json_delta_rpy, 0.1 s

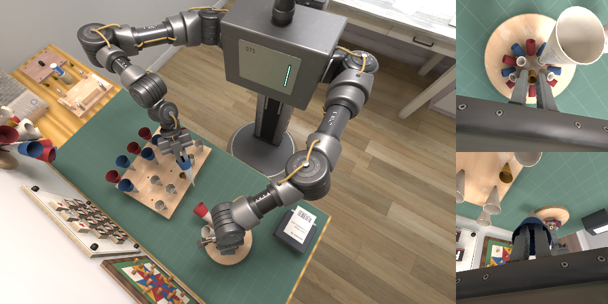R 528 -128 203, 38 40 -84, -77 64 -4, 10. L 675 123 82, 5 -9 -99, -86 -51 0, 15. Base. Camera 665 190 925, -32 -25 -91, -49 87 -7

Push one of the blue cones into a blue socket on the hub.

{"right": {"position": {"x": -1.0, "y": 10.0, "z": -5.5}, "rotation": {"roll": 4.4, "pitch": 0.5, "yaw": -4.3}, "grip": 0.11}, "left": {"grip": 0.09}}
